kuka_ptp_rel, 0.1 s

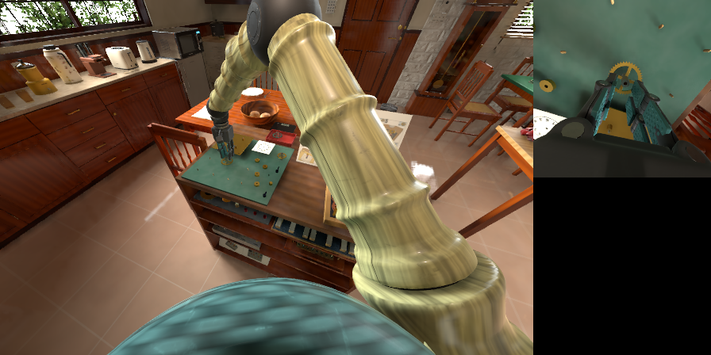R joints 126 -15 19 75 -9 -51 51, 844 103 66, -1 -1 -100, 39 92 -1, 26. Torso joints 607. Base. Camera 131 -9 607, 70 -8 -71, -11 -99 0

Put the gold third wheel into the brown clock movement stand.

PTP_REL {A1 -0.29, A2 -0.04, A3 -0.09, A4 -0.16, A5 -0.02, A6 0.09, A7 -0.02}
